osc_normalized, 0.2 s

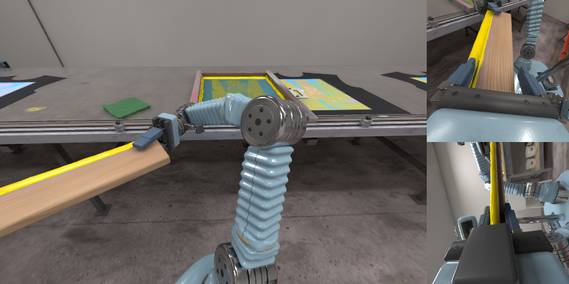R 358 -167 100, -34 94 8, -3 7 -100, 30. L 394 117 122, -19 -88 -43, -98 21 1, 94. Camera 31 -63 363, 53 -58 -62, -73 -68 0

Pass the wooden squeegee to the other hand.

[0.000, 0.000, 0.000, 0.000, 0.000, 0.000, 0.99, -0.003, -0.004, -0.010, 0.000, 0.000, 0.000, -1.00]
